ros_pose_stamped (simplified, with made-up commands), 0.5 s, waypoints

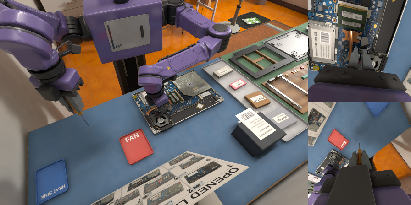R 510 -240 1038, 0 -1 -100, -44 -90 1, 16. L 458 42 831, -3 21 -98, 99 15 0, 13. Base. Camera 846 -97 1390, -60 16 -78, 31 95 -4
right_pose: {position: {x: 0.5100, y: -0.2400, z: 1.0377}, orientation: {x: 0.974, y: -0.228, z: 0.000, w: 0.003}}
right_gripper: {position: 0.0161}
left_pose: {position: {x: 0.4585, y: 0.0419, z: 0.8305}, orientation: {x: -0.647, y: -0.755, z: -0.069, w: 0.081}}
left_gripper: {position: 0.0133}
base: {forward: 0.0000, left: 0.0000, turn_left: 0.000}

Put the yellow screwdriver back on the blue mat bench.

right_pose: {position: {x: 0.5099, y: -0.2399, z: 1.0374}, orientation: {x: 0.974, y: -0.228, z: 0.000, w: 0.003}}
right_gripper: {position: 0.0004}
left_pose: {position: {x: 0.4588, y: 0.0415, z: 0.8544}, orientation: {x: -0.647, y: -0.755, z: -0.069, w: 0.080}}
left_gripper: {position: 0.0134}
base: {forward: 0.0000, left: 0.0001, turn_left: 0.000}
